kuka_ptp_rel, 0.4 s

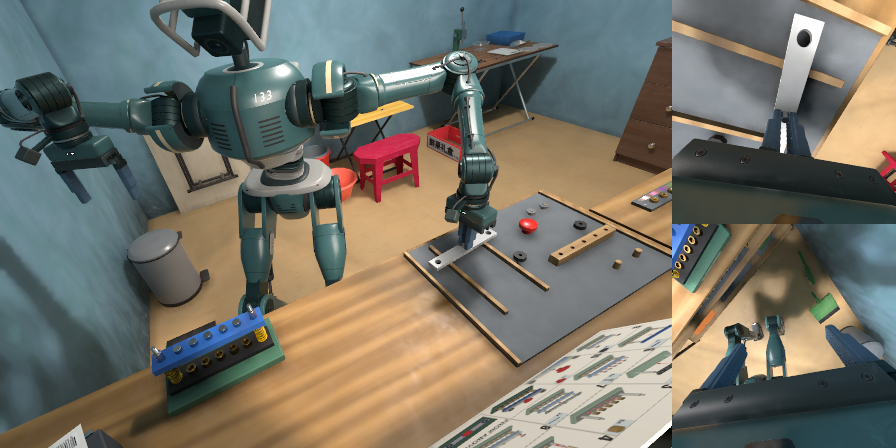R joints 129 65 -102 125 -64 100 -120, 329 -255 310, 0 0 -100, 0 -100 0, 110. L joints 81 110 -107 114 82 -65 -50, 234 521 42, 0 0 -100, -82 -57 0, 9. Torso joints 314. Base. Camera 887 313 623, -79 -13 -60, -7 99 -13

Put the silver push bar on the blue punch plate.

R: PTP_REL {A1 0.00, A2 0.07, A3 0.00, A4 0.03, A5 -0.01, A6 0.01, A7 -0.04}
L: PTP_REL {A1 0.37, A2 1.48, A3 3.73, A4 1.90, A5 1.24, A6 -3.94, A7 0.00}
L: GRIP(0.0)
